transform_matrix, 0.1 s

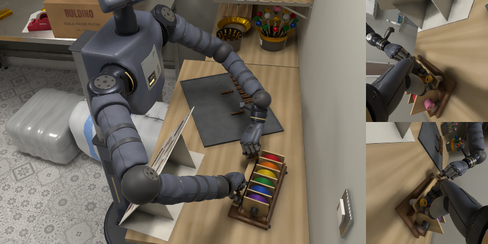R 481 -177 79, 44 8 -89, -18 98 0, 10, tips 13 28 124, 17 61 124, 6 44 69, -10 40 61, -21 40 55. L 504 25 78, 38 -21 -90, 51 86 1, 7, tips 16 -34 123, 15 -67 125, 7 -44 66, -9 -40 59, -21 -40 53. Base. Camera 569 -931 1170, -25 67 -69, 95 31 -4
right matrix: -0.880 -0.177 0.442 0.481 -0.159 0.984 0.078 -0.177 -0.448 -0.001 -0.894 0.079; gripper: 0.010; thumb: 0.013 0.028 0.124; index: 0.017 0.061 0.124; middle: 0.006 0.044 0.069; ring: -0.010 0.040 0.061; little: -0.021 0.040 0.055
left matrix: -0.771 0.509 0.382 0.504 0.462 0.861 -0.215 0.025 -0.438 0.010 -0.899 0.078; gripper: 0.007; thumb: 0.016 -0.034 0.123; index: 0.015 -0.067 0.125; middle: 0.007 -0.044 0.066; ring: -0.009 -0.040 0.059; little: -0.021 -0.040 0.053
base: 0.000 0.000 0.000

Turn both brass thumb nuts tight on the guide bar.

right matrix: -0.897 0.006 0.443 0.478 0.007 1.000 0.002 -0.174 -0.443 0.005 -0.897 0.080; gripper: 0.000; thumb: 0.018 0.051 0.116; index: 0.018 0.044 0.118; middle: 0.006 0.044 0.066; ring: -0.010 0.040 0.058; little: -0.021 0.040 0.053
left matrix: -0.588 0.756 0.288 0.503 0.680 0.655 -0.330 0.024 -0.438 0.002 -0.899 0.079; gripper: 0.000; thumb: 0.017 -0.051 0.117; index: 0.018 -0.047 0.119; middle: 0.007 -0.044 0.063; ring: -0.010 -0.041 0.058; little: -0.021 -0.041 0.052
